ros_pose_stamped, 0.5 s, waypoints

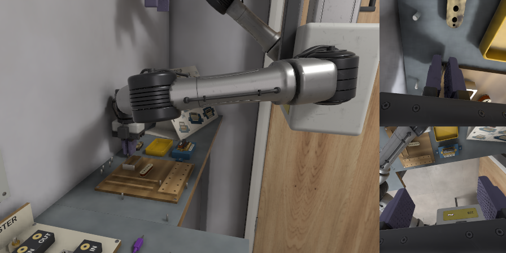R 500 30 487, 0 0 -100, 0 -100 0, 94. L 583 98 27, 0 0 -100, -100 1 0, 9. Base. Camera 211 849 381, 20 -93 -31, -97 -22 3
right_pose: {position: {x: 0.4999, y: 0.0303, z: 0.4872}, orientation: {x: -1.000, y: 0.000, z: 0.000, w: 0.000}}
right_gripper: {position: 0.0940}
left_pose: {position: {x: 0.5826, y: 0.0984, z: 0.0273}, orientation: {x: 0.703, y: -0.711, z: 0.002, w: 0.000}}
left_gripper: {position: 0.0092}
base: {forward: 0.0000, left: 0.0000, turn_left: 0.000}

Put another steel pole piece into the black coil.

right_pose: {position: {x: 0.5000, y: 0.0303, z: 0.4872}, orientation: {x: -1.000, y: 0.000, z: 0.000, w: 0.000}}
left_pose: {position: {x: 0.5809, y: 0.0969, z: 0.0398}, orientation: {x: 0.703, y: -0.711, z: 0.002, w: 0.000}}
left_gripper: {position: 0.0001}
